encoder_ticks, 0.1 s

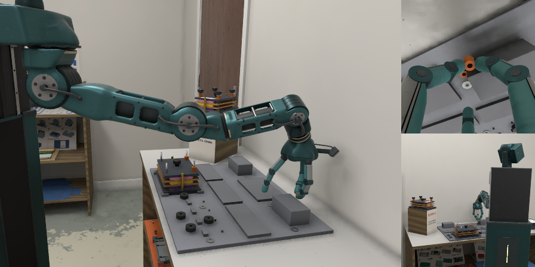R joints -10 71 35 26 -80 130, 701 152 62, 0 -7 -100, -50 -87 6, 61, tips 0 -13 153, 16 9 155, -74 42 152. Torso joints 507. Base. Camera 567 -718 425, -16 96 -24, 98 17 3
1930,2851,2444,2346,1142,3533,61,0,-13,153,16,9,155,-74,42,152,507,0,0,2048

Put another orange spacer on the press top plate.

1929,2851,2448,2346,1139,3534,58,0,-11,152,14,8,154,-73,42,152,529,0,0,2048
